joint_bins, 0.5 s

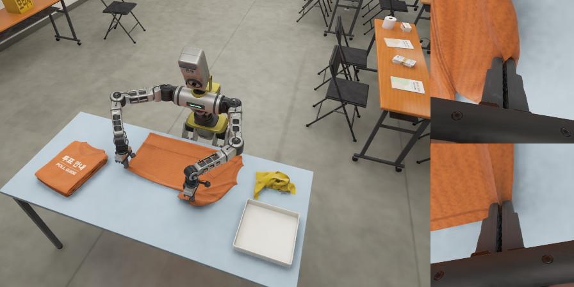R joints 96 58 -111 93 -90 71 -55, 478 -324 31, 6 0 -100, 100 0 6, 3. L joints 86 23 -89 60 85 -85 -52, 585 158 67, 6 0 -100, 100 -1 6, 2. Torso joints 354. Base. Camera 1389 557 1430, -66 -22 -72, -33 95 1

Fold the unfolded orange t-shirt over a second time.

136 144 129 154 116 128 140 0 146 161 129 199 128 119 166 0 128 128 128 128
